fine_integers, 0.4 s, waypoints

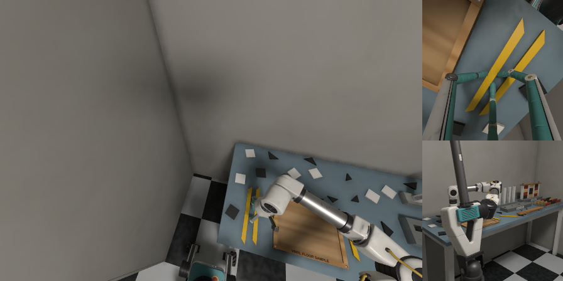R 449 -178 14, 0 0 -100, 0 100 0, 24, tips 0 -19 199, 15 10 199, -16 10 199. Base. Camera 279 9 861, 54 13 -83, 23 -97 -1
44880,-17753,1368,21,31408,-21,2447,0,-1928,19917,1541,975,19891,-1574,952,19915,0,0,0

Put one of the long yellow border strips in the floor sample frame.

45878,-21326,4883,-3323,31041,10,969,0,-1501,19800,1406,624,19794,-1368,662,19825,3,12,0
